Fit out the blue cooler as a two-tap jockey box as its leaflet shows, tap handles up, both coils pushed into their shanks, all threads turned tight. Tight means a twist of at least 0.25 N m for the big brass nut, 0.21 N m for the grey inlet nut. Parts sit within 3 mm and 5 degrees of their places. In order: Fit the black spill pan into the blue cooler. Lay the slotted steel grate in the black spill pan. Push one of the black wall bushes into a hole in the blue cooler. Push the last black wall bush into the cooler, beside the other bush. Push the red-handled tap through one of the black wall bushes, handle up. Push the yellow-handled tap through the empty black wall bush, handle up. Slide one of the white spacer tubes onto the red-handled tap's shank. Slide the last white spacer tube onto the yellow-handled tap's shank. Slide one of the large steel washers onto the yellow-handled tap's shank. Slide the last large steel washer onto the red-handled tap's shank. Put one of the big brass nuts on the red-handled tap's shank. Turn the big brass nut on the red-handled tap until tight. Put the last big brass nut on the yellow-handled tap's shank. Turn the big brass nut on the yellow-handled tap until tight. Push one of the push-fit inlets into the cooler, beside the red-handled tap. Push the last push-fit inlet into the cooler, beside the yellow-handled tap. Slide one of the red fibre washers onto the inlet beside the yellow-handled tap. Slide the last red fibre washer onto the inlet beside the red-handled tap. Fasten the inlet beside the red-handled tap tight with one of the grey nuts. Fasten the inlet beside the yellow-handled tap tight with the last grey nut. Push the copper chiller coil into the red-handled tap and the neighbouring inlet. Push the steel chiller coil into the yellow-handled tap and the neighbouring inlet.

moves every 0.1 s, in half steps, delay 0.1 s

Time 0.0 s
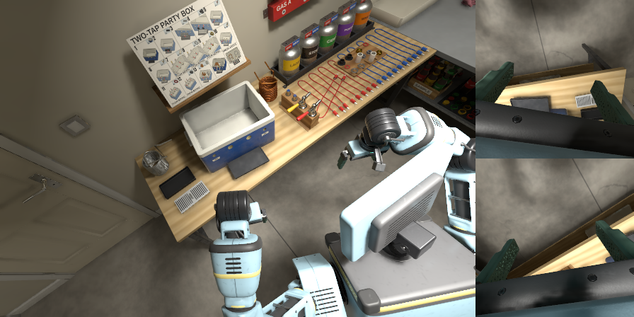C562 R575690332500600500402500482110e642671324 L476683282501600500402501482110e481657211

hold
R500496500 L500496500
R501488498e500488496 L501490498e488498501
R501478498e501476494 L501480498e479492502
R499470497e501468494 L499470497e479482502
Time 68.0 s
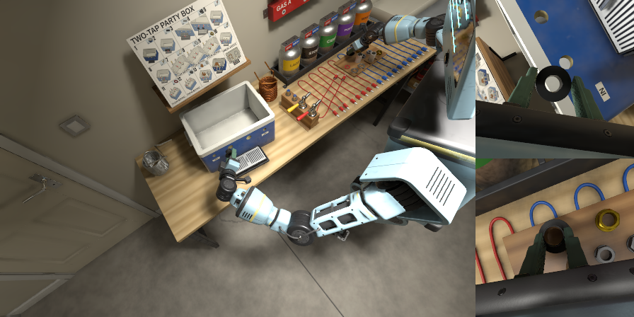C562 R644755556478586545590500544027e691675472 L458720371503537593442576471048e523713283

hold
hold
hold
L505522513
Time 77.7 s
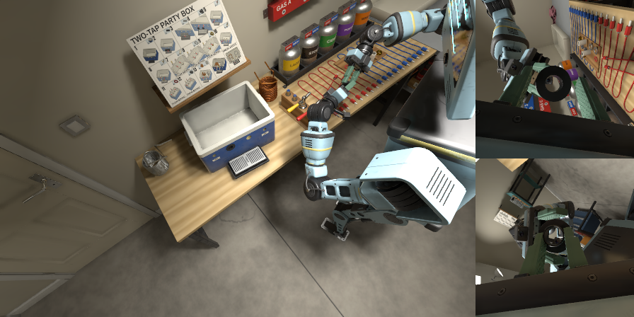C562 R590693426449544426575565487027e694666472 L592692424570518569459589519061e548730325

L498500499500500500460
L500500500500500500460
L500500500500500500490
L500500500500500500490
L500500500500500500490
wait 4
R500500500500500500515
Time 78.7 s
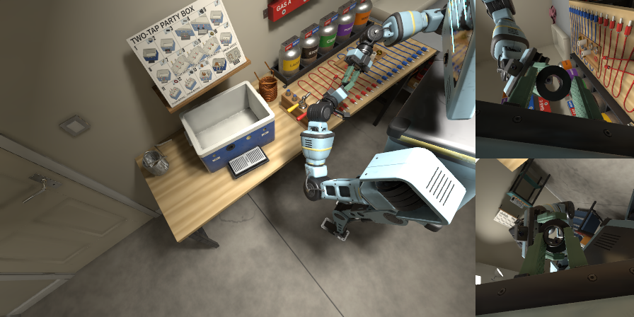C562 R590693426449544426575565487027e694666472 L592692424570518569459589519048e548730325

hold
hold
hold
R506496507
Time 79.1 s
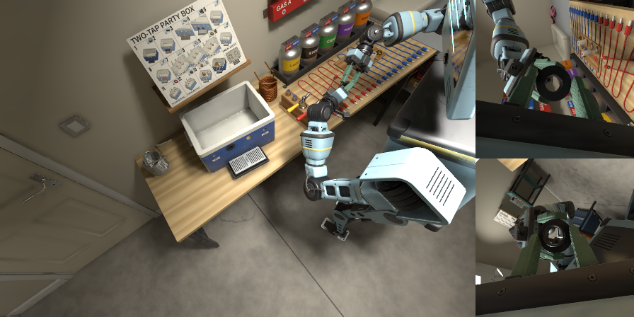C562 R590693426449544426575565487042e694666472 L592692424570518569459589519048e548730325

R516486523
R523478537
R526478538
R522482530
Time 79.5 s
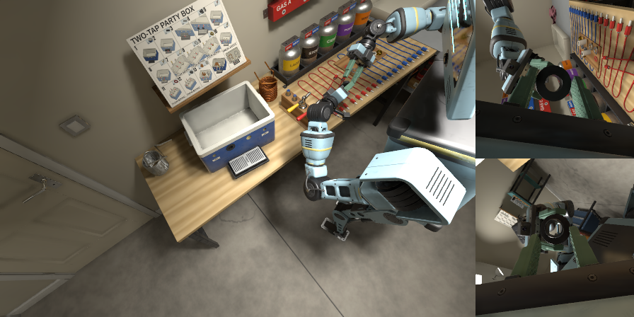C562 R595689433449544426575565487042e699665471 L592692424570518569459589519048e548730325

hold
R501498503
hold
hold
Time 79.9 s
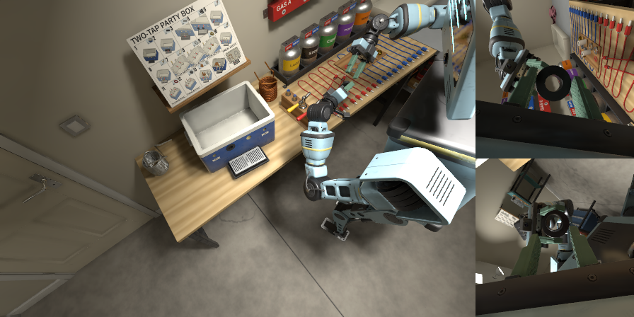C562 R595688434449544426575565487042e700664470 L592692424570518569459589519048e548730325

L470506489499494502500
L438514476498488504500
L408522465498484504500
L392526457498482505500e474500431
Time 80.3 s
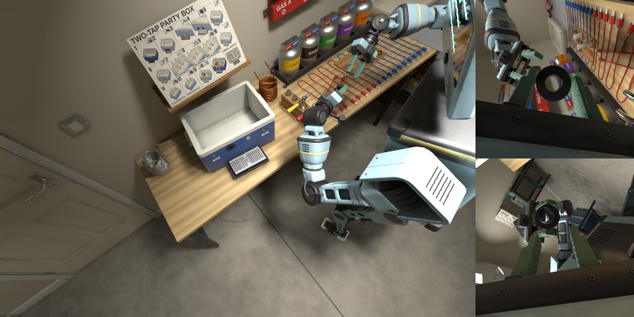C562 R595688434449544426575565487042e700664470 L577696419563520575455588514048e544731317

L384528456495480506500e476498427
L384528456495480506500
L384528456497480507500
L382528455497480507500
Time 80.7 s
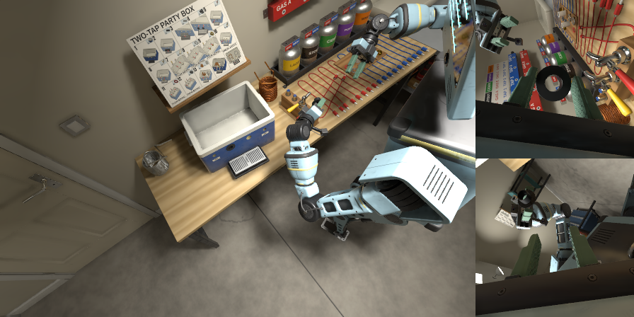C562 R595688434449544426575565487042e700664470 L551702409550525583450586504048e539730301

R500500500 L382526455497478507500
L382528455497478507500
L382528455497480507500
L385528454497480507500
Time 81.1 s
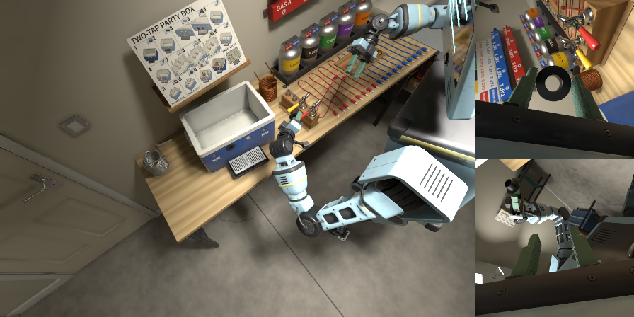C562 R595688434449544426575565487042e700664470 L529707401537529588446584495048e535726289

L383526453497478507500
L382526455497478507500
L380526454497478507500
L382528455495478506500
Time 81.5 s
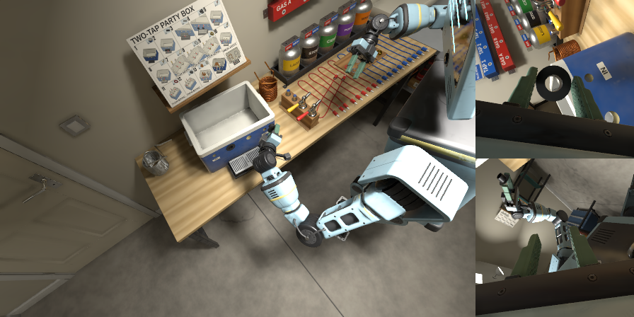C562 R595688434449544426575565487042e700664470 L503713391521533592443581484048e533723281

L383528453495478506500
L387524455497480507500
L407520462498484505500
L434516472498488505500
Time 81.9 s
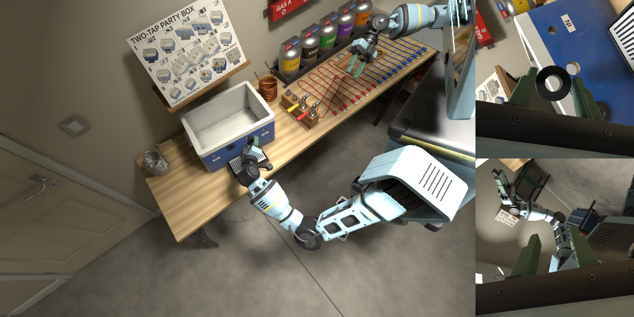C562 R595688434449544426575565487042e700664470 L478719381506536593443578473048e530720280

L465508486498492504500
hold
hold
hold
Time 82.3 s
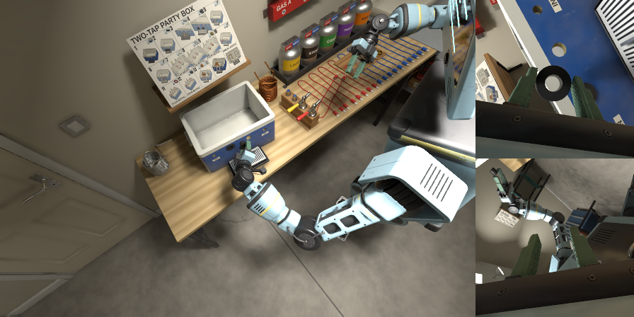C562 R595688434449544426575565487042e700664470 L475720380503537593443577471048e529719279

L517522516
L533544535502502501500
L540554542
L535548540502502501500
